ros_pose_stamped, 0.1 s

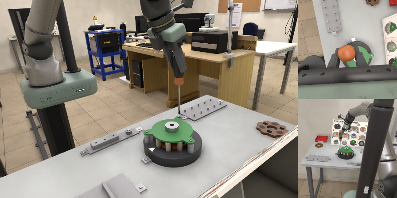R 638 274 239, 3 38 -93, 100 -9 0, 33. Base. Camera 1055 -118 389, -76 51 -40, 58 81 -6
pose: {position: {x: 0.6376, y: 0.2741, z: 0.2390}, orientation: {x: -0.723, y: -0.663, z: -0.143, w: 0.130}}
gripper: {position: 0.0326}
base: {forward: 0.0000, left: 0.0000, turn_left: 0.000}

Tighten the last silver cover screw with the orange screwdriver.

pose: {position: {x: 0.6367, y: 0.2767, z: 0.2328}, orientation: {x: -0.723, y: -0.663, z: -0.144, w: 0.130}}
gripper: {position: 0.0014}
base: {forward: -0.0001, left: 0.0000, turn_left: 0.000}
